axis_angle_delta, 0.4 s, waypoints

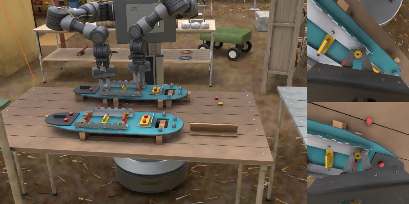R 458 -216 77, 0 0 -100, 34 -94 0, 21. L 393 -34 75, 0 0 -100, -34 94 0, 22. Base. Camera 2114 62 734, -91 -1 -41, 0 100 -3

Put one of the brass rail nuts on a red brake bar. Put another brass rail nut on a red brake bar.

right position: 0.0 0.0 -0.2; rotation: 0.31 0.94 -0.14 0.5; gripper: 3.6
left position: 0.0 0.0 -0.3; rotation: 0.19 0.47 -0.86 0.2; gripper: 3.7
base: 0.0 0.0 0.0
